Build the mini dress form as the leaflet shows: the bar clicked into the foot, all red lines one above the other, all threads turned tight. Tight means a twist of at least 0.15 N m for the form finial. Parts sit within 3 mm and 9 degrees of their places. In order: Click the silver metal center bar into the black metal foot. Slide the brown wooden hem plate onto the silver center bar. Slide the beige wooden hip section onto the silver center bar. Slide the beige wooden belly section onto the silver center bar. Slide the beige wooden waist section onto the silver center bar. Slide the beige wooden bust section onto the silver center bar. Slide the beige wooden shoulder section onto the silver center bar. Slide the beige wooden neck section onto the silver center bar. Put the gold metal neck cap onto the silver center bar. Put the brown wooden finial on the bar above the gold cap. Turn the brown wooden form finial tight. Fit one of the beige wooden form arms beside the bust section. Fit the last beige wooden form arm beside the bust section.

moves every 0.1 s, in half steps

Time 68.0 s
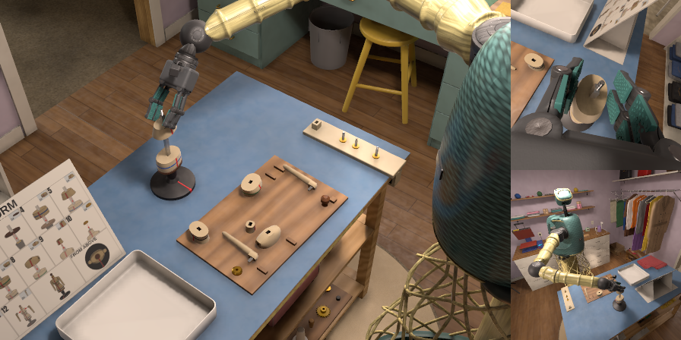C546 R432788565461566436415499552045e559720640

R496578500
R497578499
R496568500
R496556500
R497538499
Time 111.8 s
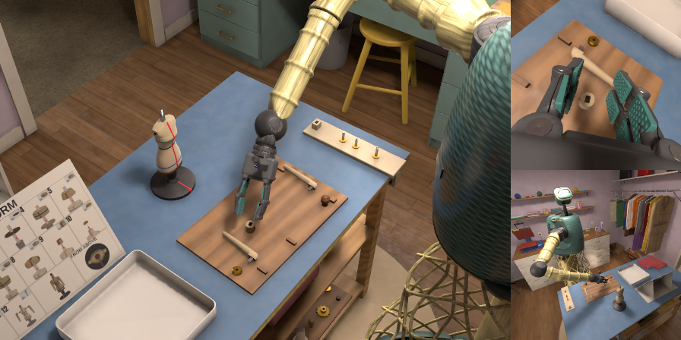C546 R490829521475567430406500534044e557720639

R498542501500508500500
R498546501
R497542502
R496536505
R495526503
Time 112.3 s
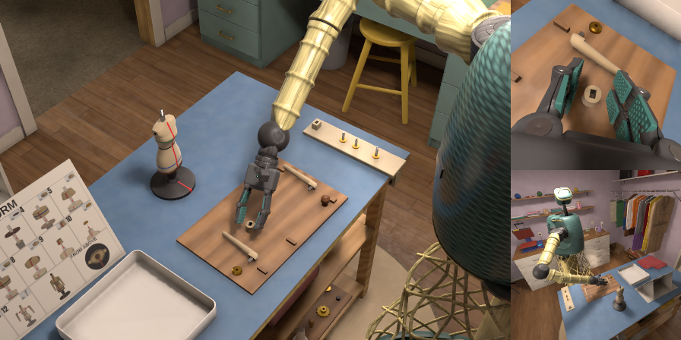C546 R490838521473567431407500536044e556726638

R497518502
hold
hold
R497506502500500500460
R497506502500500500460
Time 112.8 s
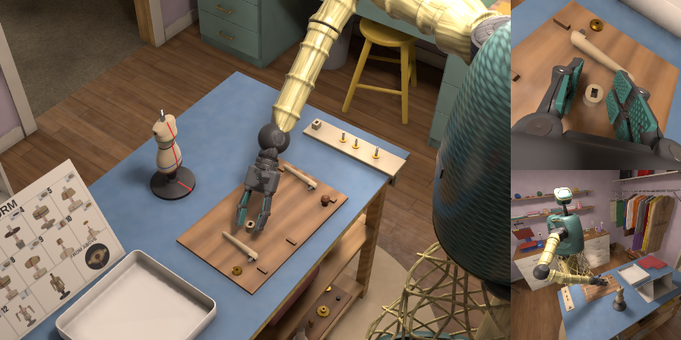C546 R490839521473567431407500536038e556727637

R495506503500500500460
R495504503500500500472
hold
hold
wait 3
R497490502
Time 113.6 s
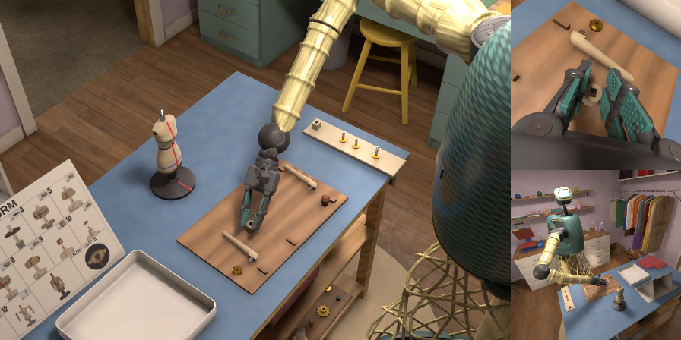C546 R490839521473567431407500536024e556727637

R495472503
R491454508
R488444515e515422517
R476438534501502497500e536432525
R463438551499504498500e560452533
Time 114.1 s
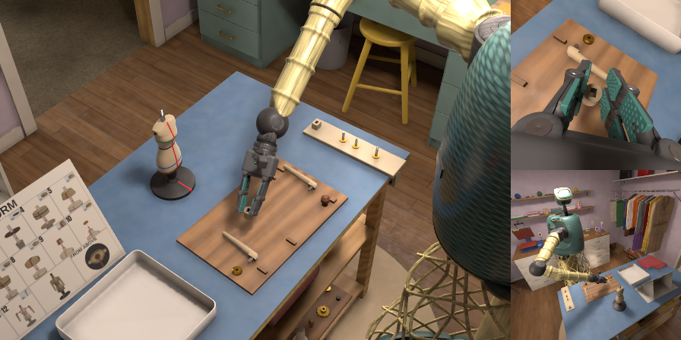C546 R488825525472567431407500537024e558717640

R457438564500504500500e574464536
R453438569500504500500e575470534
R450436571500506500500e569470528
R450438568500506500500e569468528
R452438570500506500500e564470524
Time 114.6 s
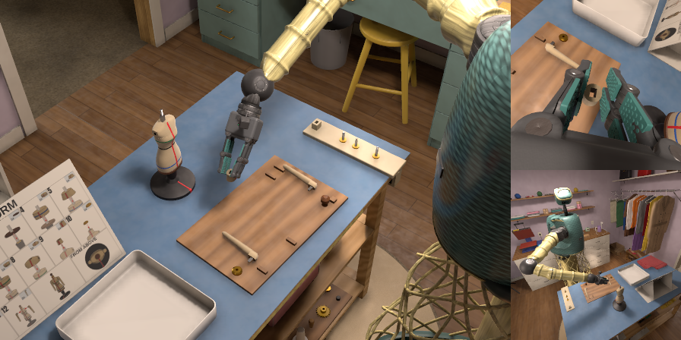C546 R476807542469567432409500542024e571712646

R453438572499504498500
R453438572499504498500
R452438570500506500500
R452438567500506500500
R452438567500506500500
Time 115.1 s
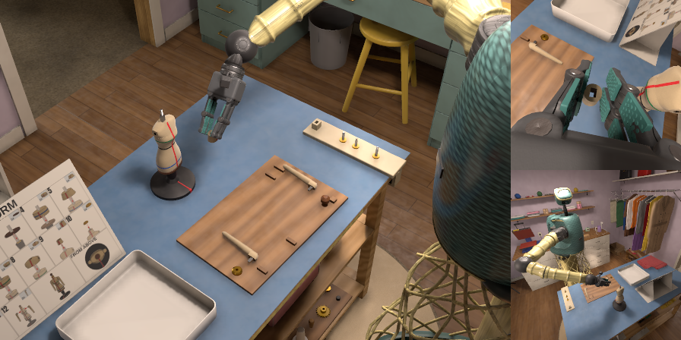C546 R464789561466566433411501546024e578707649

R453440569
R452438570502504499500
R452438570501506497500
R454438566500506500500
R459446559500506500500
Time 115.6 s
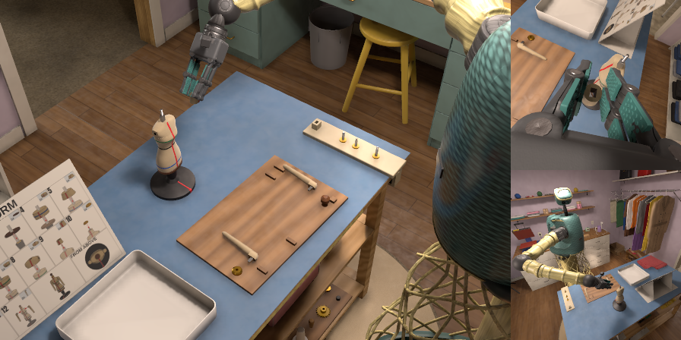C546 R452772579464567435413501550024e579703649

R463454551
R472468538
R480480524500502500500
R488490512
hold
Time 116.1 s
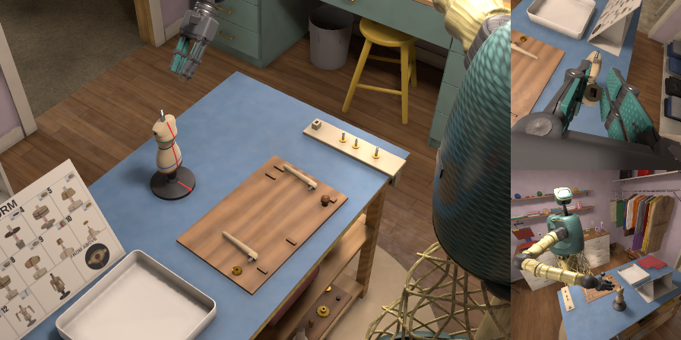C546 R446763588462567436415502552024e577701648

hold
hold
R496504500
hold
R491504494
R485508479
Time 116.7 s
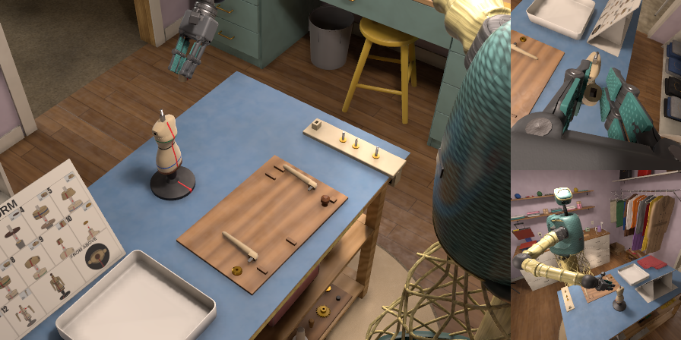C546 R445763587462567436415502552024e577701648

R475512464
R465514451503502501500
R460514443
R459516438501502502500
R462516442
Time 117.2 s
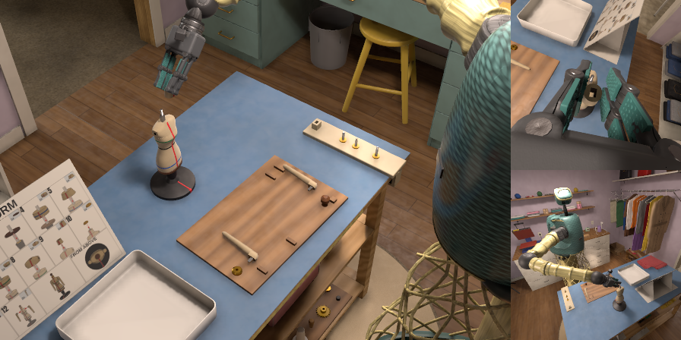C546 R437766573461567437415500553024e566700644

R466516448
R471518461
R482522478
R490524492
R494526499
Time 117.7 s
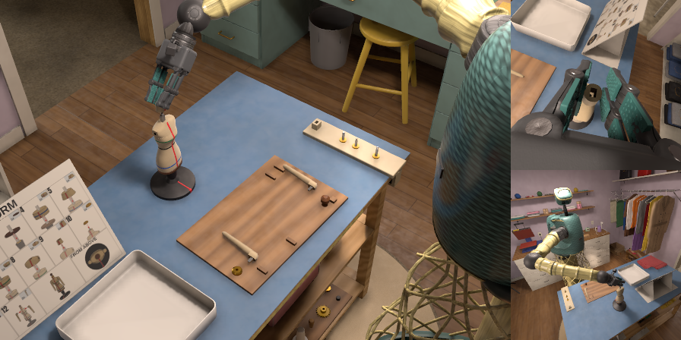C546 R432771566461567437415500553024e558701640

R497528499
R496526500
R496522500
R496520500
R497516499
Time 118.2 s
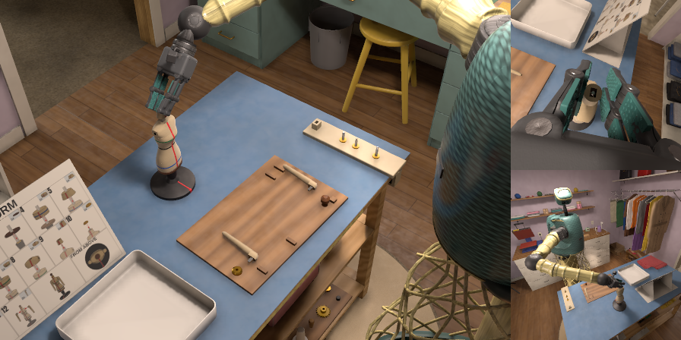C546 R432776565461567437415501553024e557703640

hold
hold
hold
R497514502
R497522502
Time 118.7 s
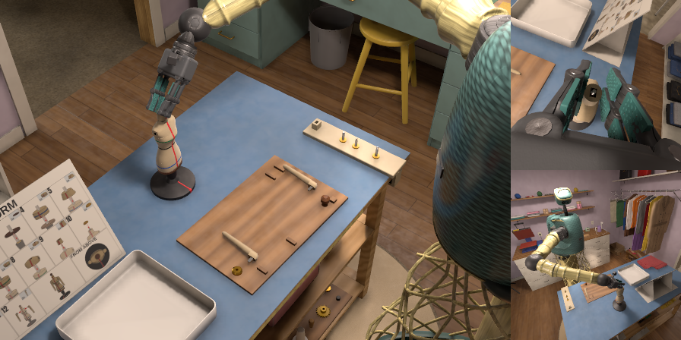C546 R432778565461567437415500553024e557704640

R496524500
R496518500
R497510502
R497506502
hold
hold
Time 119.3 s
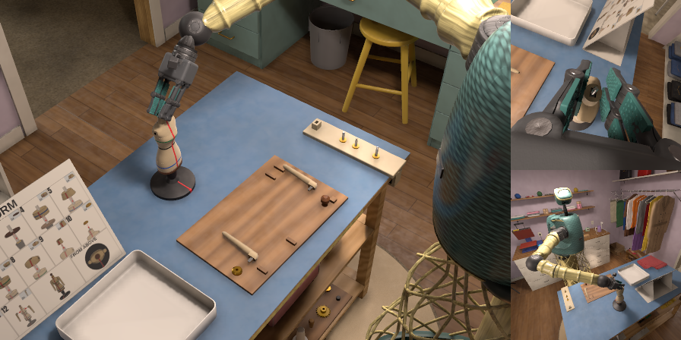C546 R432780565461567437415500553024e557705640

R496506500502500499516
hold
hold
hold
R500496507
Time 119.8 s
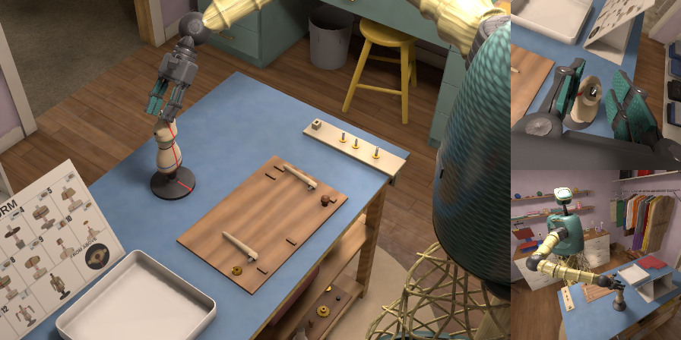C546 R432780565461567437415500553040e557705640

R506486517
R517472532
R526460545
R539460540502502499504
R555474517507502496500
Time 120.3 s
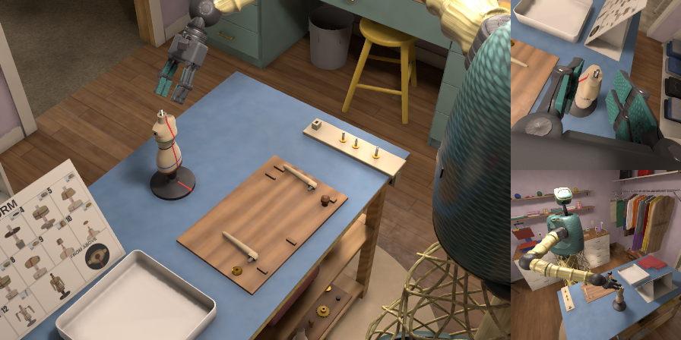C546 R440771574460568439416500554044e566702644

R566498485511502491500
R571520456514502489500
R576538437516502488500
R577542431516504488500
R576542432516504488500
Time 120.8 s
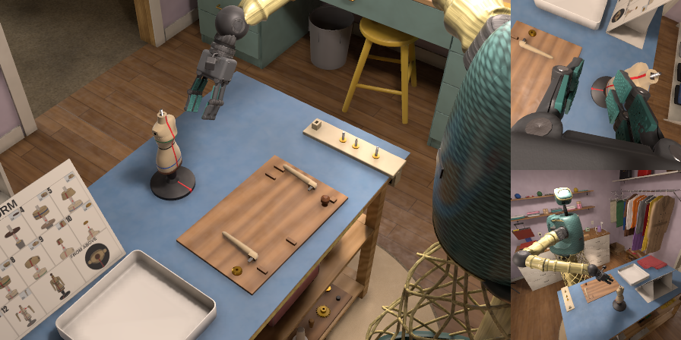C546 R462777561465579450418500557044e574696647

R575542430517502485500
R571544428517502485500
R561548424517504485500
R552556421517504485500
R540560416518504487500
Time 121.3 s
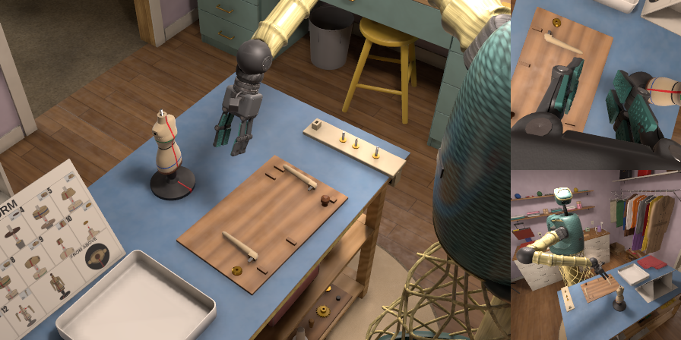C546 R480790541474590465420500560044e565690643

R526564413517504485500e420486458
R514568412517504485500e405492446
R503570414517504485500e398498434
R497572415517504485500e398506427
R494572414515504486500
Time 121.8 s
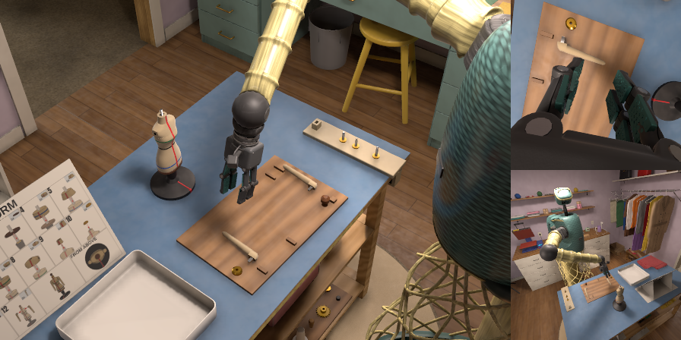C546 R483808518485597480422501563044e534690623

R495572412516502488500
R493572413516502488500
R493570413516504488500
R494566419514504489500
R495560428513504490500e444526417
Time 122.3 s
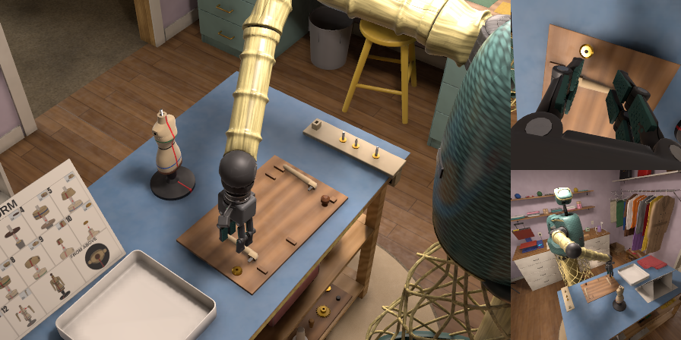C546 R482826495496600495424500565044e508698593

R495550442509502492500e461522437
R495536458506502494500e475510456
R497522476e488496477
R500512488502500499500e498488497
Re502486503
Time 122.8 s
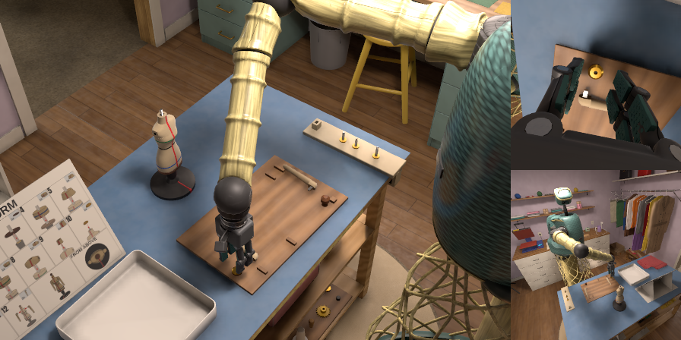C546 R482832487500600500425500566044e500705581

hold
R496502500
hold
hold
R497502499
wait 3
